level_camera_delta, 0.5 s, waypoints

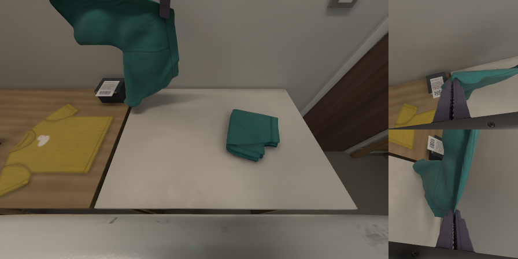R -79 110 474, -25 82 52, 7 -52 85, 3. L -352 51 473, 16 86 49, 99 -11 -13, 3. Base. Head 0 54. Camera 1290, 0 81 58, 100 0 0

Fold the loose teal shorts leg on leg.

R507540500498501495497 L502541500496502504498 B500500500 E500500
